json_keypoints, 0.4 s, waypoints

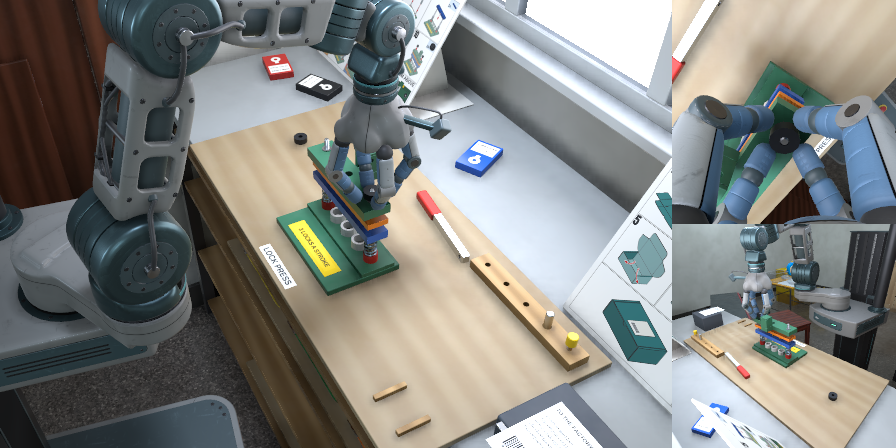R 499 -17 174, -1 -1 -100, -100 3 1, 31, tips 0 -25 158, 24 0 157, 0 25 158, -24 0 157. Base. Camera 217 -793 826, 21 72 -66, 96 -29 -2
{"arm": {"points": [499.8, -16.0, 294.3, 524.5, -17.8, 174.1, 473.2, -16.2, 174.5], "thumb": [0.0, -25.2, 157.7], "index": [24.5, 0.0, 157.4], "middle": [0.0, 25.1, 157.8], "ring": [-24.4, 0.0, 157.5]}, "base": [0.0, 0.0, 0.000]}

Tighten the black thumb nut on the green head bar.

{"arm": {"points": [499.7, -16.0, 294.3, 524.5, -15.0, 174.1, 473.3, -19.2, 174.5], "thumb": [0.0, -25.3, 157.7], "index": [24.6, 0.0, 157.3], "middle": [0.0, 25.3, 157.7], "ring": [-24.6, 0.0, 157.5]}}
